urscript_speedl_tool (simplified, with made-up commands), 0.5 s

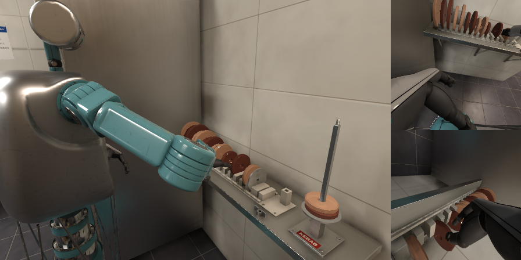R 118 411 782, 84 42 34, -49 32 81, 11, tips 16 29 124, 15 65 125, 7 44 75. L -373 452 837, 32 65 -69, -59 -44 -68, 96, tips 15 12 123, 21 -106 124, 4 -106 125. Base. Camera 509, -1 31 95, 100 2 0

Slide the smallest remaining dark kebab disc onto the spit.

right: speedl(in_tool([-0.029, 0.163, 0.008, -0.18, -0.10, 0.54]), a=5)
right: rq_move(227)
right: set_thumb([0.000, 0.000, 0.000])
right: set_index([0.000, 0.000, 0.000])
right: set_middle([0.000, 0.000, 0.000])
left: speedl(in_tool([0.000, 0.000, 0.000, 0.00, 0.00, 0.00]), a=5)
left: rq_move(0)
left: set_thumb([0.000, 0.000, 0.000])
left: set_index([0.000, 0.000, 0.000])
left: set_middle([0.000, 0.000, 0.000])
set_base([0.000, 0.000, 0.000])
